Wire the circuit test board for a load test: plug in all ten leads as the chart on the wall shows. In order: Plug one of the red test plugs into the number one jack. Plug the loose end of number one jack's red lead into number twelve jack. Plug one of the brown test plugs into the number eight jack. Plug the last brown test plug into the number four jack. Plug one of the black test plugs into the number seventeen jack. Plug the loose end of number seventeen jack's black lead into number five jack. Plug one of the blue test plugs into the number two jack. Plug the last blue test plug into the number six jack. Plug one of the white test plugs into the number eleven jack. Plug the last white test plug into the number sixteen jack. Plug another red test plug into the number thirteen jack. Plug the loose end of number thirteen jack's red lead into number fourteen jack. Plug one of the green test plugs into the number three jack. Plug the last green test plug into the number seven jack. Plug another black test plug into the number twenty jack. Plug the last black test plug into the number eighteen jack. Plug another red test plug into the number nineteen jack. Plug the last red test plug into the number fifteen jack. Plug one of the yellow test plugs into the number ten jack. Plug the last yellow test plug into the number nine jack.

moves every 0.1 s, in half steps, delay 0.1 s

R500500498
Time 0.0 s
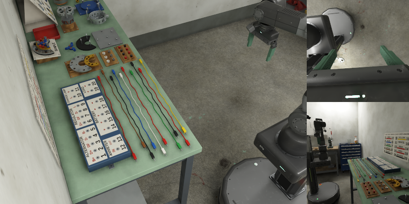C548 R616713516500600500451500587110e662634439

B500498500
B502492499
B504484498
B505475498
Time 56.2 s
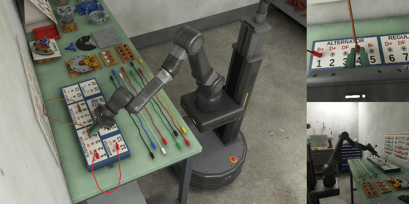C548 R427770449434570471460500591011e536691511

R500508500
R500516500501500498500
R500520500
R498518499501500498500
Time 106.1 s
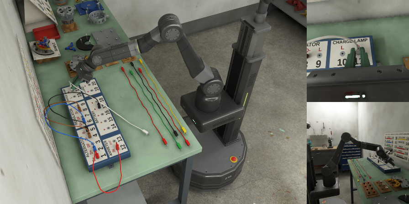C548 R394772523434570471459500591011e518694538

R498524499502500496500
R496530498
hold
hold
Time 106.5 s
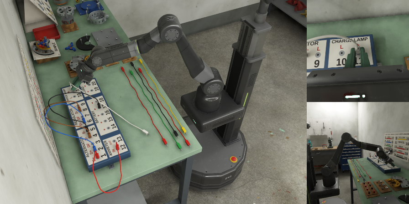C548 R394773523434570471459500591011e517695538

hold
R500510500501500498500
R502500501500500500510
R504498502500500500508
hold
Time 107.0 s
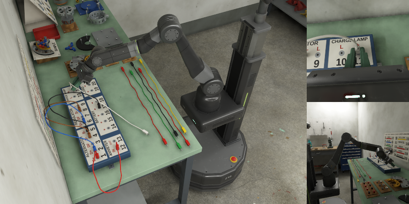C548 R394773523434569471459500591011e518694538

hold
hold
hold
R506492501
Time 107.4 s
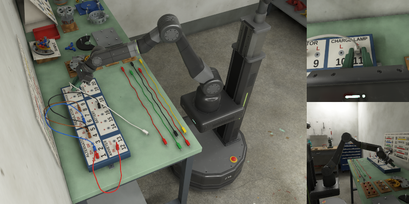C548 R394773523434570471459500591019e518694538

R523470508
R543446517
R565426516499502497500
R580422508499506488500
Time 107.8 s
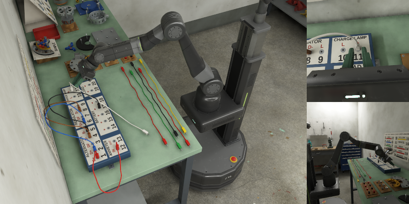C548 R400765526434570471459500591019e528688540

R587432487499512473500
R590452466497518459500
R584472450496522450500
R578484439497524448500
